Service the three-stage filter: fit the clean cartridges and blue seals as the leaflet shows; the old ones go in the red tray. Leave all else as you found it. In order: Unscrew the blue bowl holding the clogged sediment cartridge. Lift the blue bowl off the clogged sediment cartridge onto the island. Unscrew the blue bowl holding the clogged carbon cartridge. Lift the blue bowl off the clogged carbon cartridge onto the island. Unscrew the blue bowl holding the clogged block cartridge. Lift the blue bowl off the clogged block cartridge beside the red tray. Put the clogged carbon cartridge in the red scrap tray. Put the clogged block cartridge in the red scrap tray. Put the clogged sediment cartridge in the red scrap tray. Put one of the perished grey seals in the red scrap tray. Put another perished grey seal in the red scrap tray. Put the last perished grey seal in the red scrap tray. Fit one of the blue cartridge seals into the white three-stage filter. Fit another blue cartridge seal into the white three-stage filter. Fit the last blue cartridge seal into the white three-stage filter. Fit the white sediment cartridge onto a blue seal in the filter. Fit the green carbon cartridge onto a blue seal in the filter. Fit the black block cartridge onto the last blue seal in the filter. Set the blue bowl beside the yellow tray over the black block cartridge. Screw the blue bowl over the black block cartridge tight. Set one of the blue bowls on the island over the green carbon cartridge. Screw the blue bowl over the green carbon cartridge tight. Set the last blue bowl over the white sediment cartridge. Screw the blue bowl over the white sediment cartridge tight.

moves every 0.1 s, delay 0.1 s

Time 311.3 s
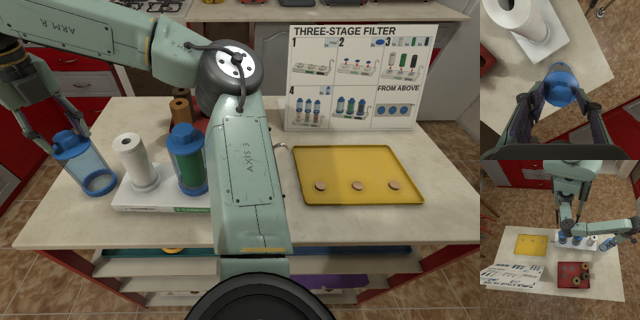C549 R410576333500600500445500416056e495545330 E513548

hold
R500500500500500500474
hold
hold
hold
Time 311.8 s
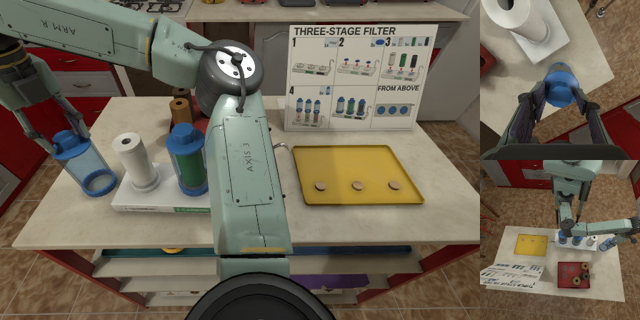C549 R410576333500600500445500416049e495545330 E513548

hold
hold
hold
hold
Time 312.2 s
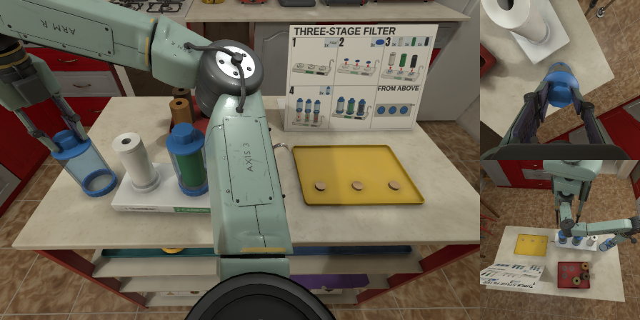C549 R410576333500600500445500416041e495545330 E513548

R501494501500499500500
R501484503500498500500
R503470506500497500500
R507458510500495500500
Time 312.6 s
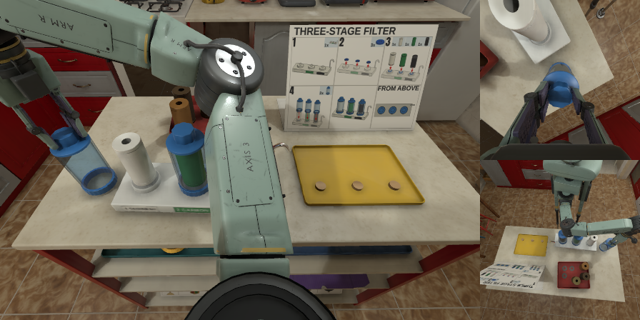C549 R410573333500600500446500416040e495543329 E513548

R511450513500493500500
R515448513500492500500e500469484
R521450509502492503500e515467483
R530455504503493509500e535477488
